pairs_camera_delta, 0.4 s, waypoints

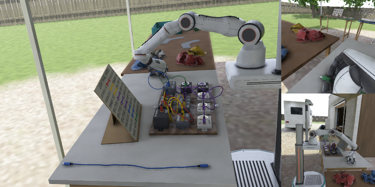R 130 -135 2216, 2 63 78, 98 -15 10, 11, tips 24 44 155, 25 89 157, 9 62 105, -14 57 94, -30 55 85. Base. Camera 687, -11 -93 -36

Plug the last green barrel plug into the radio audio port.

position x=+0 y=+2 z=+1 grip=-6 thumb thumb_x=+0 thumb_y=+5 thumb_z=+0 index index_x=+1 index_y=-5 index_z=+0 middle middle_x=+0 middle_y=+0 middle_z=-1 ring ring_x=+0 ring_y=+1 ring_z=+0 little little_x=+0 little_y=+0 little_z=+0 | base forward=+0 left=+0 turn_left=+0.0
